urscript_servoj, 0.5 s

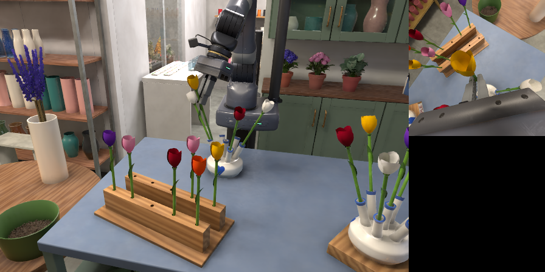R joints 2 29 78 -20 55 47, 594 -81 275, 31 -29 -90, -65 -76 2, 6. Torso joints 594. Base. Camera 1380 83 516, -90 -18 -41, -20 98 2
servoj([0.0362, 0.5068, 1.3527, -0.3452, 0.9656, 0.8241])
rq_move(241)
set_torso([0.594])
set_base([0.000, 0.000, 0.0000])

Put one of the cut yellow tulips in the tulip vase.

servoj([0.0280, 0.5019, 1.3556, -0.3275, 0.9858, 0.8216])
rq_move(237)
set_base([0.000, 0.000, -0.0003])
